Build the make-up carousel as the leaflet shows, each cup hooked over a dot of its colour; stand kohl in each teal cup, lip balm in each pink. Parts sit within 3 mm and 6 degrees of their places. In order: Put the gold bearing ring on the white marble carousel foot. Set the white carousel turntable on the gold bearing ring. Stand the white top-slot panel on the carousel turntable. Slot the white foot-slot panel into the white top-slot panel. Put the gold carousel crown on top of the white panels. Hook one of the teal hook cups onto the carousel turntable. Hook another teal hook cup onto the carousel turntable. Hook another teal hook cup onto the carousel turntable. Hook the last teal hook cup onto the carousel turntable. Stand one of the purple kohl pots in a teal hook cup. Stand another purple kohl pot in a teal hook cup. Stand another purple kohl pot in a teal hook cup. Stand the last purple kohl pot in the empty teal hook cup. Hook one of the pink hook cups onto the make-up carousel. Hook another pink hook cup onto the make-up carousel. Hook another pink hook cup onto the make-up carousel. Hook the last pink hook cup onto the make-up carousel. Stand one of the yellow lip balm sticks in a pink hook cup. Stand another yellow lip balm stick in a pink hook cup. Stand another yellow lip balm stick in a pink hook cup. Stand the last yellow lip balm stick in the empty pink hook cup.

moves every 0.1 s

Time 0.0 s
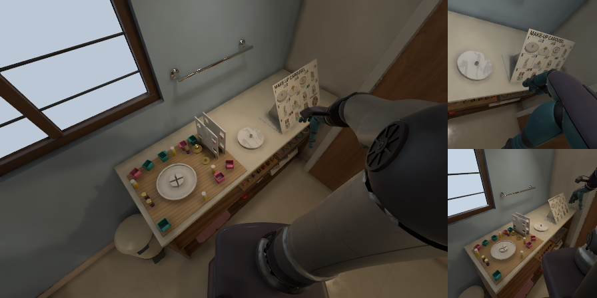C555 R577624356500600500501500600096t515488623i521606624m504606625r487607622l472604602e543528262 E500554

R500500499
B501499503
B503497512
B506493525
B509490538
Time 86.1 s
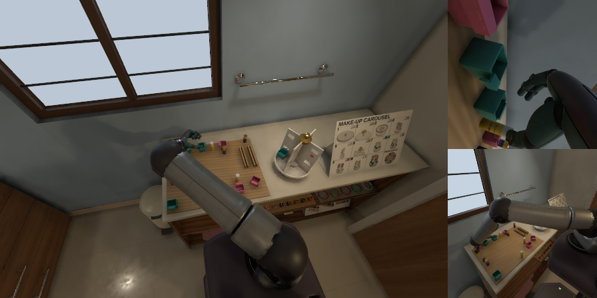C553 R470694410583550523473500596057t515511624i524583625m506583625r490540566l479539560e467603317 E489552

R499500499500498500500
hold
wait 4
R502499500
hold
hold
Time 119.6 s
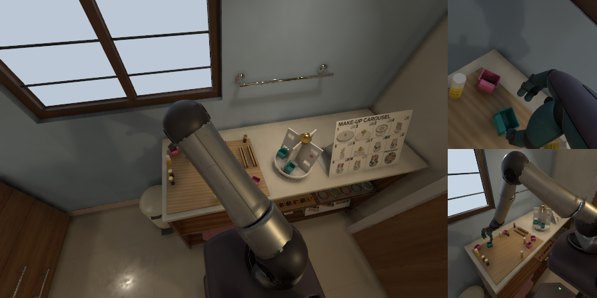C553 R455689395488599505454490588054t515513624i524581625m507581625r490540566l479539560e486569319 E489552

R505502505503456510500e543516544
R506506505502457511500e535527541
R506510504501461510500
R506513503500465508500
R506513502500473506500
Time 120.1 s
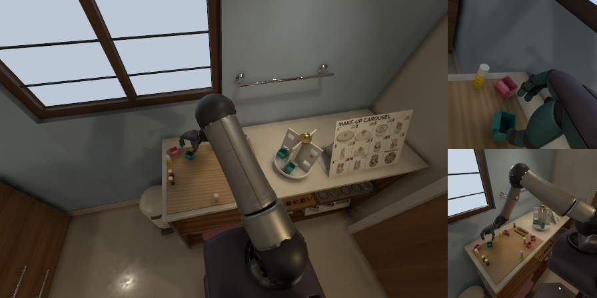C553 R456691397474597497415479549054t515513624i524581625m507581625r490540566l479539560e499578334 E489552

R505512502500480504500
R504508501500488503500
hold
hold
hold
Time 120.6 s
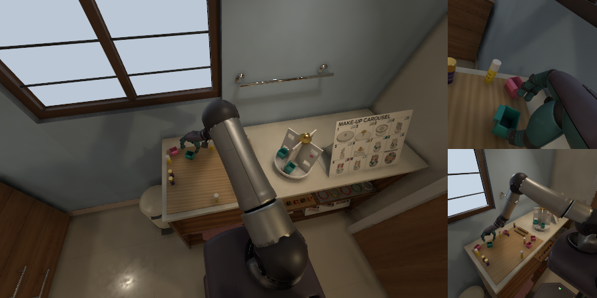C553 R457695397472596492409476533054t515513624i524581625m507581625r490540566l479539560e501585339 E489552

hold
R500509500t500503500i500498500m500499500
R499519500499499500500t500508500i499496500m500496500r500501498l500501498
R499528500t500503500i500499500m500499500r500501500l500500499
R499528500t500504500i500495500m500495500
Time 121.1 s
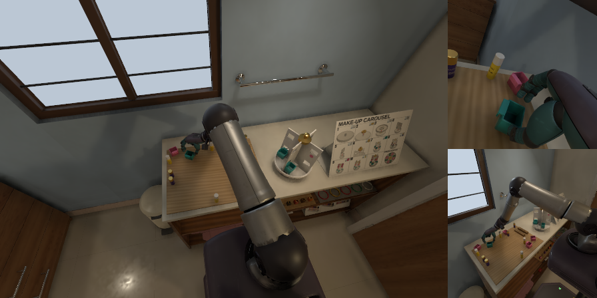C553 R456701398472596491408476532047t515517624i524579625m507579625r490541565l478539559e501590341 E489552

R500521499t500504500i500495500m500495500r500500501l500500501
R500511499500501500500t500504500
Rt500499500i500499500m499500500
R501501499t500504499i500498499m500499499l501500499
Rt500509499i500496499m500496499r500500497l501500497
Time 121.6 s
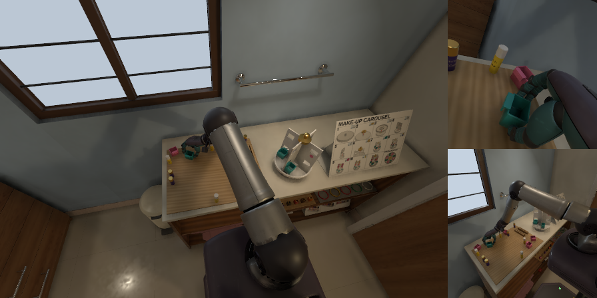C553 R456705398472596491409476533043t515518624i524576625m506576625r490541566l478539559e501594342 E489552

Rt501512498i499495499m500495499
Rr500500497l501500497
Ri499494499m500494499r500500497l501501498
Rl501501498
Rr500500497l500500498
R504496499501501501500i500494500l500500498
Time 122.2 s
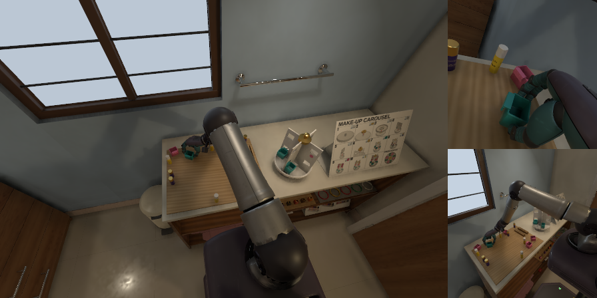C553 R456705398472596491409476533041t515519624i523576625m507575625r490540560l479540554e501594342 E489552

R511489499503503501500r500501497l500500498
R523480498505507501500
R537470498506510500500t500511498r500501498l500501498
R551462497507512500500
R562456498506512500500r500501498
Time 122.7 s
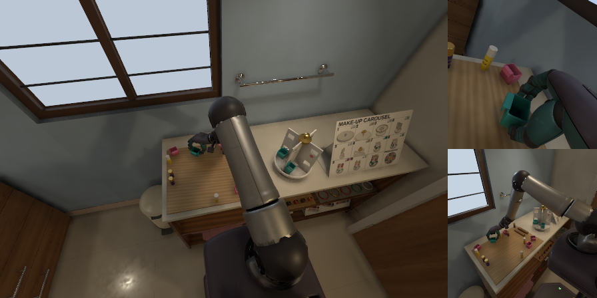C553 R468695398471596501413473541041t515519624i524575626m507575625r490541557l478541552e505583340 E489552

R569451497505511500500
R573449497504509500500
R574448497503507500500
R574448496501505500500
R574448497
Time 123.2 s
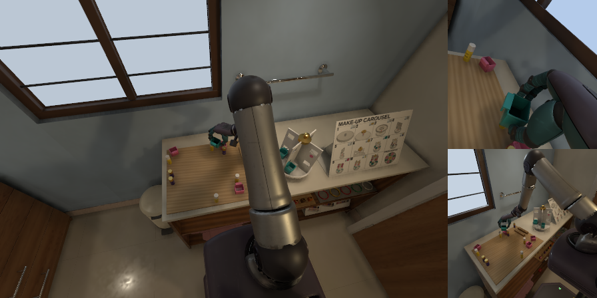C553 R494677397471595509418471549041t515519624i524575626m507575625r490542556l478541551e518565333 E489552

R575448497499502500500
R575449497498501500500
R576450496498501500500
R577452495498501500500
R579454494498502500500
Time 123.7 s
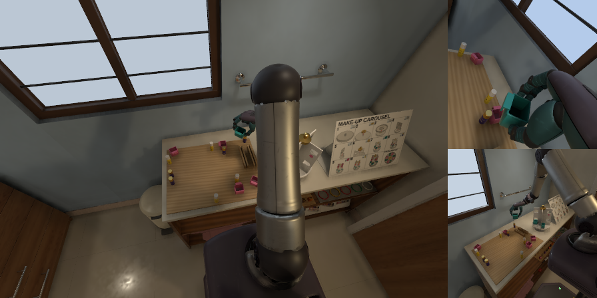C553 R523657396472595509419471551041t515519624i524575626m507575625r490542556l478541551e529555327 E489552

R580457493498502501500
R581461491497503501500
R583465490497504501500
R584469488498505501500
R585473487498506501500t502511498r499501499l500501500
